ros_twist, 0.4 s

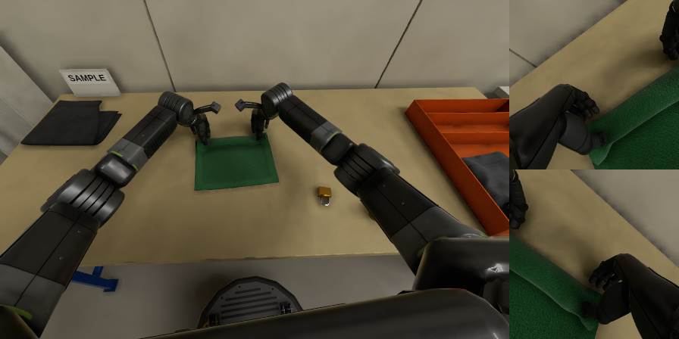R 652 -102 25, -13 10 -99, 99 8 -12, 33, tips 15 22 124, 21 70 125, 3 71 125, -12 71 121, -28 73 109. L 653 90 25, -12 -10 -99, -99 9 11, 33, tips 15 -23 124, 21 -70 126, 4 -71 125, -12 -71 122, -27 -73 109. Base. Head -8 52. Camera 83 -11 585, 58 -9 -81, -14 -99 0

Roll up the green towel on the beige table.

right_twist: {linear: {x: -0.002, y: -0.001, z: -0.010}, angular: {x: 0.00, y: 0.00, z: 0.00}}
right_gripper: {position: 0.033}
right_thumb: {thumb_x: 0.000, thumb_y: 0.000, thumb_z: 0.000}
right_index: {index_x: 0.000, index_y: 0.000, index_z: 0.000}
right_middle: {middle_x: 0.000, middle_y: 0.000, middle_z: 0.000}
right_ring: {ring_x: 0.000, ring_y: 0.000, ring_z: 0.000}
right_little: {little_x: 0.000, little_y: 0.000, little_z: 0.000}
left_twist: {linear: {x: -0.003, y: -0.002, z: -0.012}, angular: {x: 0.00, y: 0.00, z: 0.00}}
left_gripper: {position: 0.033}
left_thumb: {thumb_x: 0.000, thumb_y: 0.000, thumb_z: 0.000}
left_index: {index_x: 0.000, index_y: 0.000, index_z: 0.000}
left_middle: {middle_x: 0.000, middle_y: 0.000, middle_z: 0.000}
left_ring: {ring_x: 0.000, ring_y: 0.000, ring_z: 0.000}
left_little: {little_x: 0.000, little_y: 0.000, little_z: 0.000}
cmd_vel: {linear: {x: 0.000, y: 0.000}, angular: {z: 0.000}}
head: {pan: 0.00, tilt: 0.00}
